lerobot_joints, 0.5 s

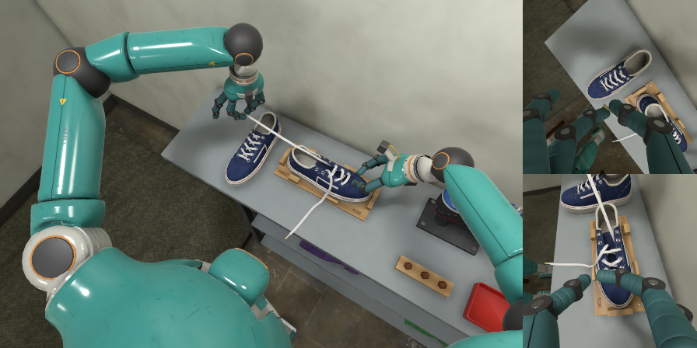R joints 89 56 -90 80 134 -52 28, 535 -102 938, -1 61 -79, 100 -7 -6, 32, tips 0 -34 145, 12 -7 134, -12 37 146. L joints 104 60 -83 93 -81 95 14, 489 221 1054, 1 18 -98, 77 -63 -11, 30, tips 0 7 144, 12 -72 146, -12 -6 146. Torso joints 484. Base. Camera 144 -131 1693, 31 31 -90, 54 -84 -10
{"right_j1.pos": 89.3, "right_j2.pos": 56.0, "right_j3.pos": -89.9, "right_j4.pos": 79.8, "right_j5.pos": 133.9, "right_j6.pos": -52.0, "right_j7.pos": 28.3, "right_grip.pos": 25, "right_thumb_x.pos": 0.0, "right_thumb_y.pos": -33.7, "right_thumb_z.pos": 145.3, "right_index_x.pos": 11.5, "right_index_y.pos": -7.5, "right_index_z.pos": 134.1, "right_middle_x.pos": -11.5, "right_middle_y.pos": 37.4, "right_middle_z.pos": 146.5, "left_j1.pos": 104.5, "left_j2.pos": 59.8, "left_j3.pos": -83.3, "left_j4.pos": 92.9, "left_j5.pos": -80.5, "left_j6.pos": 95.5, "left_j7.pos": 14.4, "left_grip.pos": 23, "left_thumb_x.pos": 0.0, "left_thumb_y.pos": 7.3, "left_thumb_z.pos": 144.4, "left_index_x.pos": 11.5, "left_index_y.pos": -72.3, "left_index_z.pos": 146.2, "left_middle_x.pos": -11.5, "left_middle_y.pos": -6.5, "left_middle_z.pos": 145.7, "t1.pos": 484.2, "forward.pos": 0.0, "left.pos": 0.0, "turn_left.pos": 0.0}

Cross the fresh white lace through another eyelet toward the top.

{"right_j1.pos": 89.8, "right_j2.pos": 51.8, "right_j3.pos": -87.2, "right_j4.pos": 79.2, "right_j5.pos": 135.9, "right_j6.pos": -50.7, "right_j7.pos": 30.6, "right_grip.pos": 25, "right_thumb_x.pos": 0.0, "right_thumb_y.pos": -33.7, "right_thumb_z.pos": 145.3, "right_index_x.pos": 11.5, "right_index_y.pos": -8.1, "right_index_z.pos": 133.0, "right_middle_x.pos": -11.5, "right_middle_y.pos": 38.0, "right_middle_z.pos": 146.5, "left_j1.pos": 95.1, "left_j2.pos": 67.4, "left_j3.pos": -81.8, "left_j4.pos": 98.3, "left_j5.pos": -80.9, "left_j6.pos": 84.3, "left_j7.pos": 11.2, "left_grip.pos": 23, "left_thumb_x.pos": 0.0, "left_thumb_y.pos": 6.5, "left_thumb_z.pos": 144.4, "left_index_x.pos": 11.5, "left_index_y.pos": -72.5, "left_index_z.pos": 146.1, "left_middle_x.pos": -11.5, "left_middle_y.pos": -5.8, "left_middle_z.pos": 145.4, "t1.pos": 484.4, "forward.pos": 0.0, "left.pos": 0.0, "turn_left.pos": 0.0}
